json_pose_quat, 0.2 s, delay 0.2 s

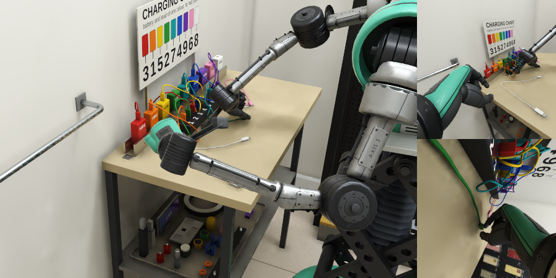R 461 -182 23, -50 -61 -62, 77 -64 1, 2, tips 15 34 125, 16 59 125, 6 44 75, -10 40 67, -22 39 60. L 456 304 162, 7 -62 -78, -79 45 -42, 8, tips 15 -31 125, 15 -64 125, 6 -44 74, -10 -40 66, -21 -39 60. Base. Camera 23 1179 744, 33 -80 -50, -92 -40 4
{"right": {"position": [0.461, -0.182, 0.023], "rotation": [0.189, 0.815, 0.381, -0.394], "gripper": 0.002, "thumb": [0.015, 0.034, 0.125], "index": [0.016, 0.059, 0.125], "middle": [0.006, 0.044, 0.075], "ring": [-0.010, 0.040, 0.067], "little": [-0.022, 0.039, 0.060]}, "left": {"position": [0.456, 0.304, 0.162], "rotation": [0.116, 0.426, -0.842, 0.308], "gripper": 0.008, "thumb": [0.015, -0.031, 0.125], "index": [0.015, -0.064, 0.125], "middle": [0.006, -0.044, 0.074], "ring": [-0.010, -0.040, 0.066], "little": [-0.021, -0.039, 0.060]}, "base": [0.000, 0.000, 0.000]}

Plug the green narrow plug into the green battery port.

{"right": {"position": [0.471, -0.190, 0.018], "rotation": [0.188, 0.815, 0.381, -0.394], "index": [0.016, 0.060, 0.125], "ring": [-0.010, 0.041, 0.067], "little": [-0.021, 0.039, 0.060]}, "left": {"index": [0.015, -0.063, 0.126]}}
